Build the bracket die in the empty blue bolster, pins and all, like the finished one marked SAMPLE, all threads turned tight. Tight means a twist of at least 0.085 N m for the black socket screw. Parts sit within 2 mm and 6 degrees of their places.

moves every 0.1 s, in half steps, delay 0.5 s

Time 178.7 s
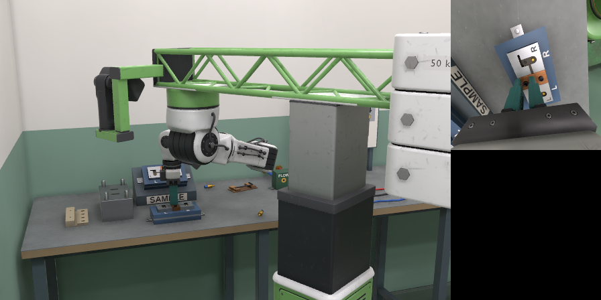C513 R451646677501600499534499406016e529595652

R500498500498386500500e501482504
R500500500500384502500
R500500498500384502500
R500498500500384502500
R500498500498384500500
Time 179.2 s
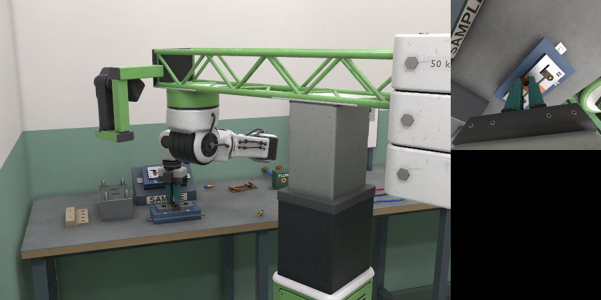C513 R451646677501600499599499485016e529588654

R500500500498384500500e499486504
R500500500500384502500
R500500500500384502500
R500498500500384500500
R500498500498386500500
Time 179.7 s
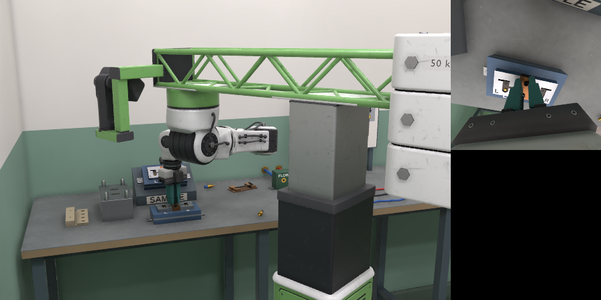C513 R451646677501600499551500586016e530582655

R500500498498386502500e502490500
R500500500498384502500
R500500500500384500500
R500498500500384500500e498492502
R500498500498384502500
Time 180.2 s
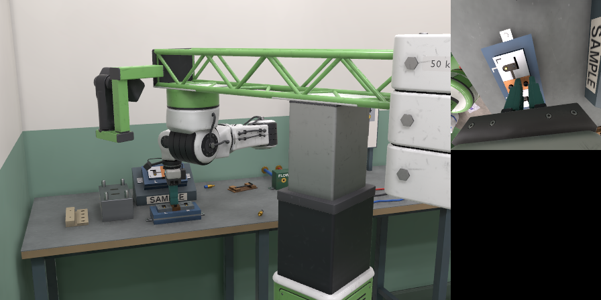C513 R451646677501600499459501591016e529577656

R500500500498384502500
R500500500500384500500
R500498498500384500500
R500498500500384502500
R502500500498392502484e500496500
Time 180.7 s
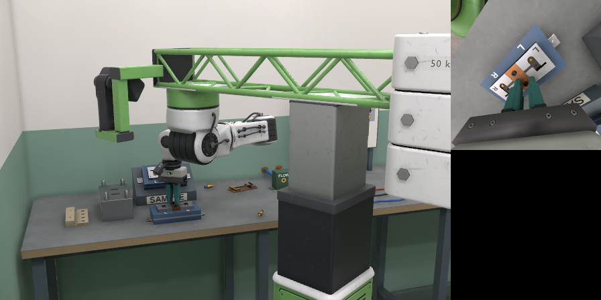C513 R451646677501600499400501507016e529575656

R502500500500432500500
hold
hold
hold
hold
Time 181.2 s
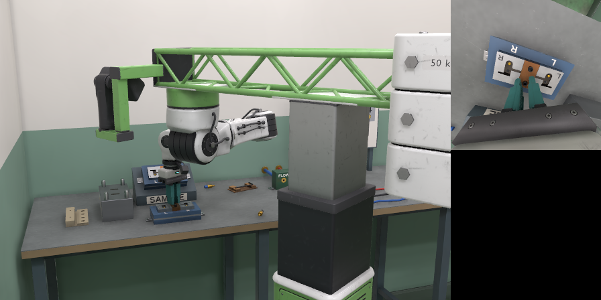C513 R451646677500600499445500417016e529572657

hold
hold
hold
hold
R500500500500546500500
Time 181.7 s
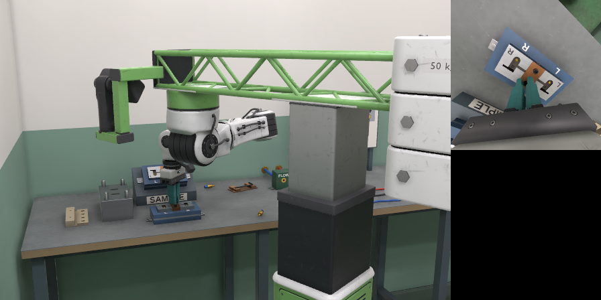C513 R451646677501600500454500411009e529571657

R500500500500594500500
R500500500500614500500e500516498
R500500500500616500500
R500500500500616500500
R500500498500616498500
R500500498500616498500e502514498
R498500498500616498500
R500500500502616500500
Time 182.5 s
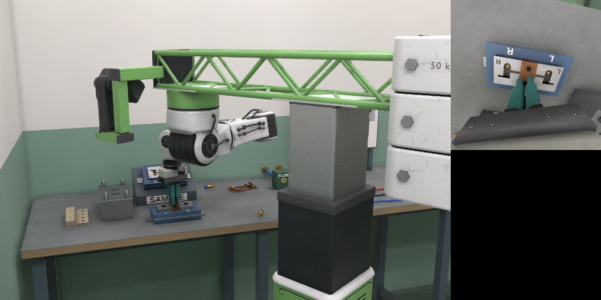C513 R451646677501600499409500458009e529574656

R500500500502614500500
R500500500500614500500e502518496
R500500500500616500500
R500500498500616498500
R500500498500616498500e498520498
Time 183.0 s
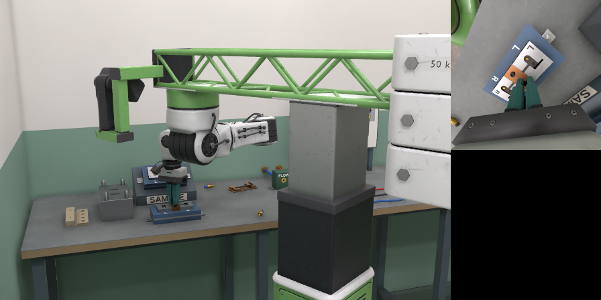C513 R451646677501600499427501568009e530576656

R500500498502616498500
R500500500502616500500
R500500500500616500500
R500500500500616500500e499524496
R500500500500616498500
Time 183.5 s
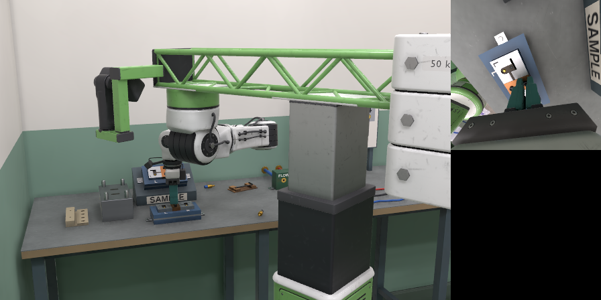C513 R451646677501600499514501599009e530581655

R500500498500616498500
R500500500502616498500
R498500500502616500500e499528494
R500500500500614500500
R500500500500616500500
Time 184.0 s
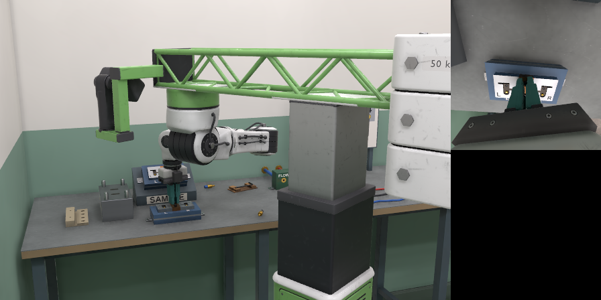C513 R451646677501600499597499524009e530586654

R500502500500616498500
R500502500500616498500e493532493
R500502500500618498500
R500502500502610498512
R500502500500568500500
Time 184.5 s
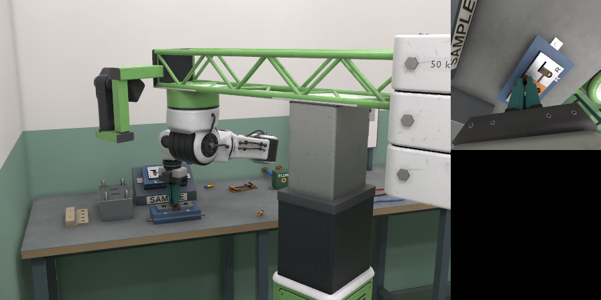C513 R451646677500600499568499427008e529592653

R500502500500524500500
hold
R498500498
hold
R500498500500500500500
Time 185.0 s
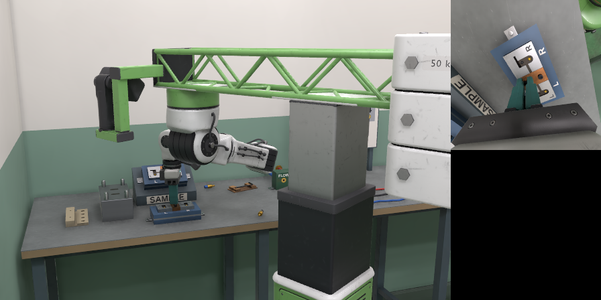C513 R451646677500600499482500402008e528599651

hold
hold
hold
R500496500
R500492500
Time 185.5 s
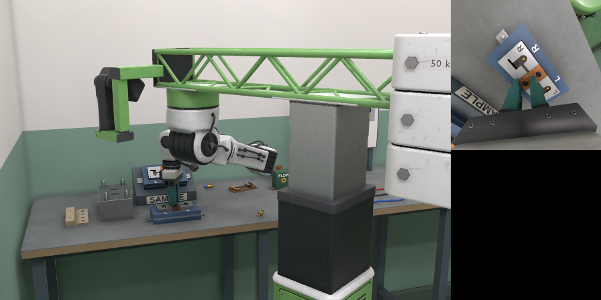C513 R451646677501600499480500402021e528599651

R500478498
R502464498502496502540
R504454497507488507540
R507450493515480512540
R507450491520470515540
R509450489526464517540
R511450489530462518540
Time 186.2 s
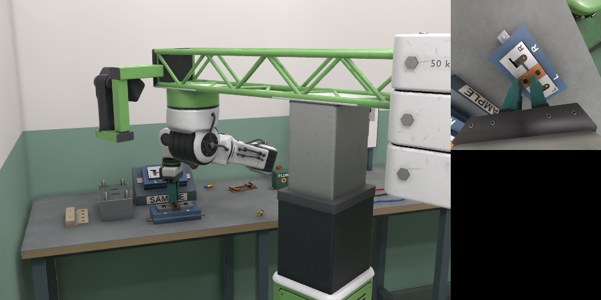C513 R451640677499600501482501402021e528597652

R514450488530462518540
R512450487532462516540
R512450487534464514540
R512450487535466512540
R512450487535468511535
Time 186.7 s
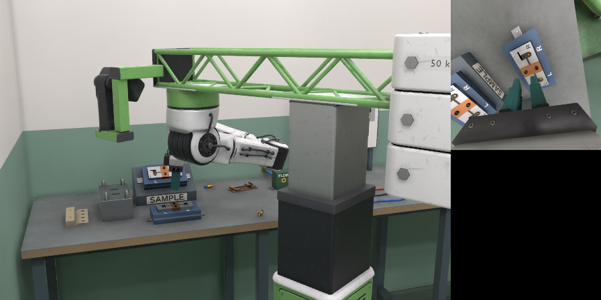C513 R453628675484597518507520402023e540594644

R511454489533472508500
R509464491528476506500
R505478495518484502500
R502488498510494501500
hold
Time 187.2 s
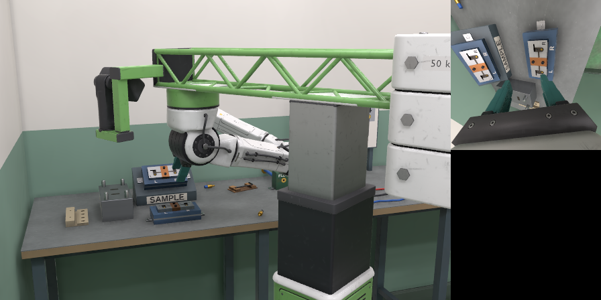C513 R457615671464585539533551420068e552595628

R500498500500500502500
R500500500
hold
hold
hold
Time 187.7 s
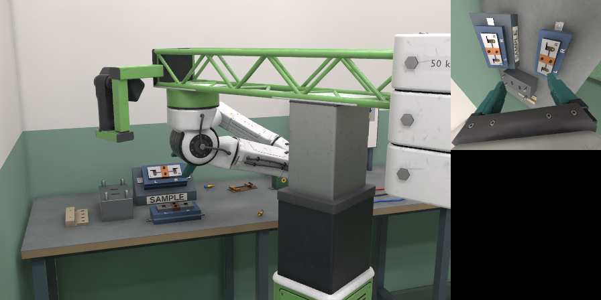C513 R458609670457577547541563434085e556597621

hold
hold
hold
hold
hold
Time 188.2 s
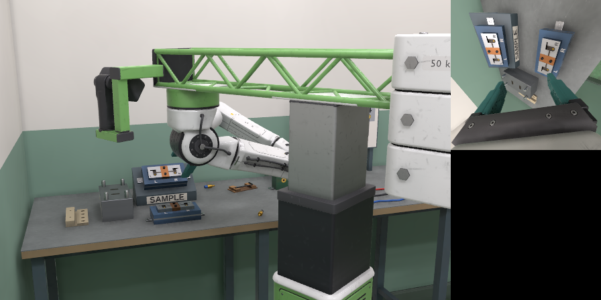C513 R458609670456577546540563433085e556598621

hold
hold
hold
hold
hold
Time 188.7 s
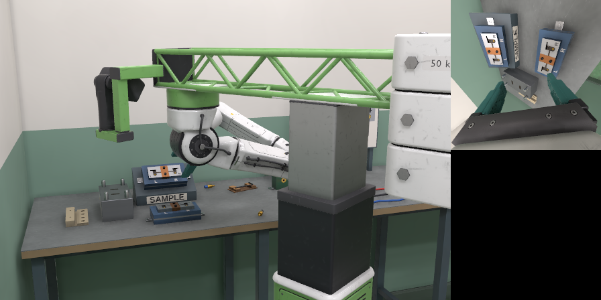C513 R458609670456577546540563433085e556598621

done
